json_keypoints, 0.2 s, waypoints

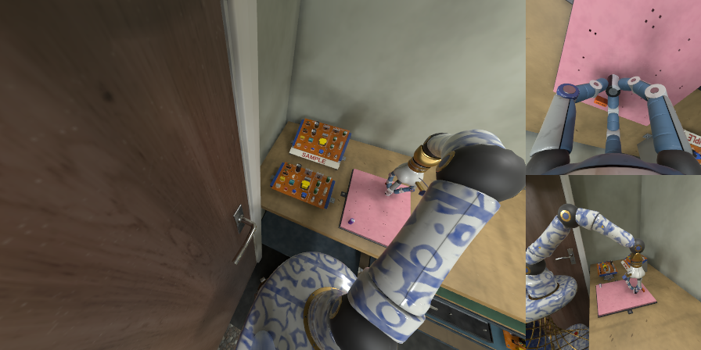R 592 -125 35, -1 0 -100, 1 100 0, 17, tips 0 -17 146, 15 8 146, -14 8 146. Base. Camera 6 183 678, 53 25 -81, 43 -90 0
{"arm": {"points": [592.9, -125.4, 154.7, 591.6, -143.8, 34.7, 591.8, -106.8, 34.8], "thumb": [0.0, -17.2, 146.1], "index": [14.6, 7.9, 146.2], "middle": [-13.7, 7.7, 146.4]}, "base": [0.0, 0.0, 0.000]}

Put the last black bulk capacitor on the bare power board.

{"arm": {"points": [593.2, -124.3, 168.0, 591.8, -135.2, 48.0, 592.0, -113.1, 48.0], "thumb": [0.0, -10.4, 142.9], "index": [4.7, 2.6, 141.4], "middle": [-3.1, 1.8, 141.2]}}
